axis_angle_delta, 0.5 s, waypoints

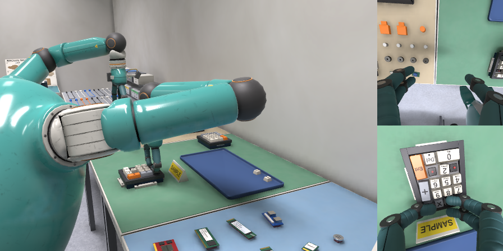R 376 -89 33, 8 14 -99, 51 85 16, 15, tips 0 -15 125, 12 17 131, -12 17 130. L 472 186 172, 1 0 -100, -41 -91 0, 97, tips 0 58 145, 12 -57 146, -12 -57 147. Base. Camera -238 -799 417, 71 65 -26, 67 -74 -3

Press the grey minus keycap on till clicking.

right position: 0.1 0.1 -1.4; rotation: 0.32 0.95 0.07 0.2; gripper: 2.1; thumb: 0.0 -0.7 0.8; index: 0.0 0.0 0.0; middle: 0.0 -0.1 0.0
left position: 0.1 -0.1 0.0; rotation: -0.43 0.66 0.61 0.7; gripper: 9.8; thumb: 0.0 0.1 0.1; index: 0.0 0.0 0.0; middle: 0.0 -0.1 0.0
base: 0.0 0.0 0.0
